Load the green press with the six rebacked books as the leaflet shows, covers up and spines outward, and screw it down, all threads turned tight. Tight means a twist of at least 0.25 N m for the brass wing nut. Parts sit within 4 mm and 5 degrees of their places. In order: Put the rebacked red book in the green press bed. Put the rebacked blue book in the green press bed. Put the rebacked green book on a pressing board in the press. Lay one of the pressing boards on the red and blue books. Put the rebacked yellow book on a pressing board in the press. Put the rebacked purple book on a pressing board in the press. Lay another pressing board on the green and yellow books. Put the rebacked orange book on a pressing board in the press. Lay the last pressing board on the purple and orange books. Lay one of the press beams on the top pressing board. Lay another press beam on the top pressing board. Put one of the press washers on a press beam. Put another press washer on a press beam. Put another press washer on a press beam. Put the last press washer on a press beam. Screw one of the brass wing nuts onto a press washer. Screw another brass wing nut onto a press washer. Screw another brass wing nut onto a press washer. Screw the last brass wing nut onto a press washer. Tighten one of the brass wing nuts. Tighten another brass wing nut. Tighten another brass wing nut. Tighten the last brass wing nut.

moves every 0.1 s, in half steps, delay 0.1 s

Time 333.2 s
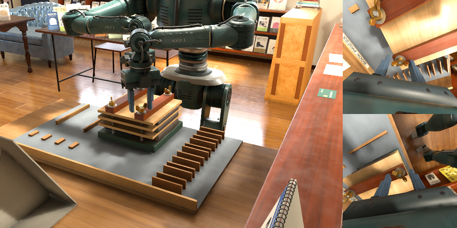C524 R473608555500600499553501585050e407559592 L476609503499600499586501551050e551551516

R501500502500382500500 L499500498500426500500
R501500502500382500500 L500500500500426500500
R501500502500382500500 L502500499500426500500
R498500501500382500500 L502500499500426500500e502494499
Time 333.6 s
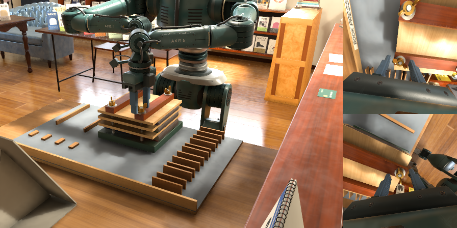C524 R473608555500600499471501596050e407557592 L476609503499600500548501588050e551551516

R498500501500382500500e500484497 L500500500500426500500
R498500501500382500500 L499498498500426500500
R500500500500382500500 L500500500500426500500
R500500500500382500500 L502502499500426500500
